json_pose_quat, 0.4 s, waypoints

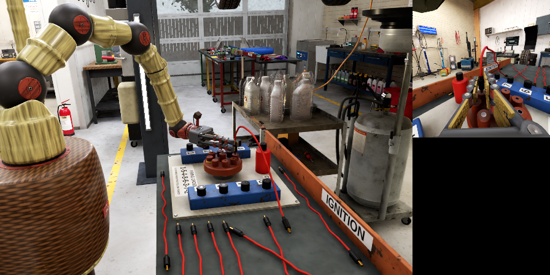R 612 257 130, 73 -68 -3, -68 -73 1, 14. Base. Camera 479 -814 548, 3 94 -34, 100 -5 -4
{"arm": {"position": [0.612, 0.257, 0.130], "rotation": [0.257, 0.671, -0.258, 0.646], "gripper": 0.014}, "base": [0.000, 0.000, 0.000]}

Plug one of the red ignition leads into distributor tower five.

{"arm": {"position": [0.611, 0.254, 0.113], "rotation": [0.252, 0.683, -0.263, 0.633], "gripper": 0.000}}
